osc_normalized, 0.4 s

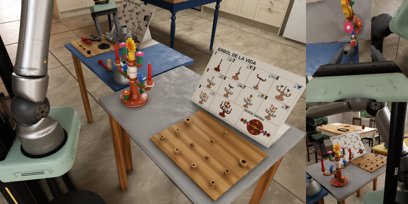R 297 433 1126, 14 -23 -96, -85 -53 0, 84. Base. Camera 372 -649 1514, 9 79 -60, 99 -12 -1

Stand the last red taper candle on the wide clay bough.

[-0.185, -0.303, 0.231, 0.007, -0.002, 0.001, -0.84, 0.000, 0.000, 0.000]
